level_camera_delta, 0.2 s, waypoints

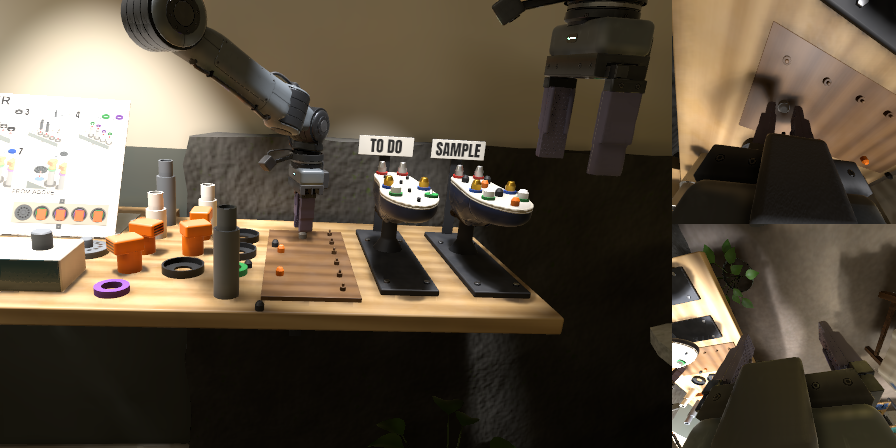R 245 60 521, 0 100 0, 8 0 -100, 94. L -50 306 1061, -1 100 -1, 34 0 -94, 25. Base. Camera 345, 2 27 96, 100 -6 0

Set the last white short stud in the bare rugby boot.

R500500500 L501510501500500500500
